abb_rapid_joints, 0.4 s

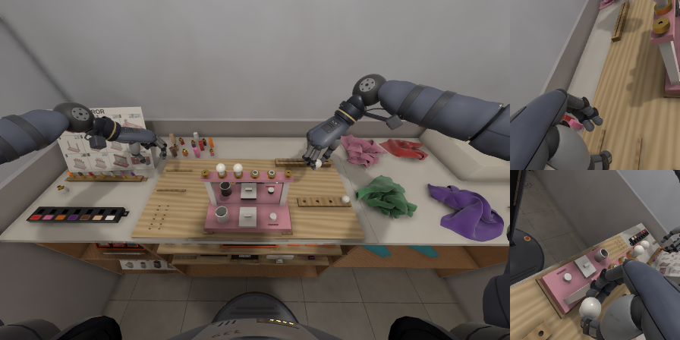R joints 101 48 -101 87 134 -80 -81, 503 -195 1077, 0 0 -100, -41 91 -1, 23, tips 15 29 124, 23 67 125, 7 66 125, -10 42 56, -22 42 51. L joints 106 68 -115 88 121 -50 -43, 563 357 1034, 1 0 -100, -64 77 0, 35, tips 16 -22 124, 23 -72 125, 6 -72 125, -10 -40 66, -21 -39 59. Torso joints 745. Base. Head 0 48. Camera 129 0 1454, 67 0 -74, 0 -100 0
T_ROB_R: MoveAbsJ [100.8,48.1,-101.3,86.7,133.6,-79.6,-80.6], vmax, fine, tool0;
T_ROB_R: g_MoveTo 22.9;
T_ROB_R: Set_thumb [15.3,28.5,123.8];
T_ROB_R: Set_index [23.5,66.6,125.0];
T_ROB_R: Set_middle [6.6,66.3,124.9];
T_ROB_R: Set_ring [-9.7,42.2,56.1];
T_ROB_R: Set_little [-21.9,41.7,50.6];
T_ROB_L: MoveAbsJ [106.1,67.6,-114.5,87.6,120.7,-50.5,-42.6], vmax, fine, tool0;
T_ROB_L: g_MoveTo 35.3;
T_ROB_L: Set_thumb [15.6,-21.8,124.1];
T_ROB_L: Set_index [23.5,-72.2,125.4];
T_ROB_L: Set_middle [6.1,-71.9,125.2];
T_ROB_L: Set_ring [-9.6,-40.3,65.7];
T_ROB_L: Set_little [-21.1,-39.0,59.4];
Set_torso [744.5];
Set_base [0.0,0.0,0.0];
Set_head [0.1,48.0];

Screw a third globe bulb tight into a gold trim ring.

T_ROB_R: MoveAbsJ [100.5,24.0,-97.2,72.3,135.4,-100.8,-104.4], vmax, fine, tool0;
T_ROB_R: g_MoveTo 8.0;
T_ROB_R: Set_thumb [16.2,39.0,121.0];
T_ROB_R: Set_index [22.5,61.6,123.9];
T_ROB_R: Set_middle [6.4,60.0,122.7];
T_ROB_R: Set_ring [-9.8,42.4,56.0];
T_ROB_R: Set_little [-21.2,40.9,51.0];
T_ROB_L: MoveAbsJ [105.9,67.6,-114.5,87.6,120.9,-50.3,-42.8], vmax, fine, tool0;
T_ROB_L: g_MoveTo 35.2;
T_ROB_L: Set_thumb [15.5,-22.2,124.1];
T_ROB_L: Set_index [23.4,-72.2,125.3];
T_ROB_L: Set_middle [6.1,-71.2,125.2];
T_ROB_L: Set_ring [-9.7,-40.2,65.1];
T_ROB_L: Set_little [-21.4,-39.5,59.0];
Set_torso [745.8];
